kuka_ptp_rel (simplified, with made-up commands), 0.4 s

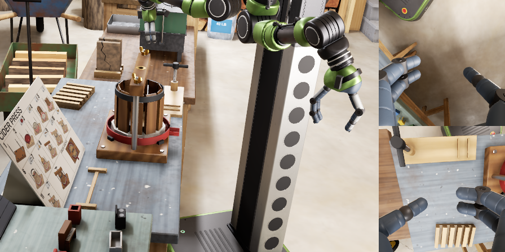R joints 52 -12 108 -32 -84 -126, 217 -491 253, -11 16 -98, 33 94 11, 38, tips 0 -28 129, 12 27 130, -12 27 131. L joints 90 -22 133 -23 -78 -145, 38 507 360, 0 0 -100, -60 80 0, 63, tips 0 41 145, 12 -39 146, -12 -39 146. Torso joints 835. Base. Camera 838 1478 905, -35 -83 -44, -93 35 8

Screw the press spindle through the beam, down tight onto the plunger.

R: PTP_REL {A1 21.87, A2 -4.09, A3 -4.98, A4 11.79, A5 25.20, A6 -20.13}
R: GRIP(37.8)
L: PTP_REL {A1 0.01, A2 0.05, A3 -0.05, A4 0.01, A5 0.00, A6 -0.02}
L: GRIP(63.5)
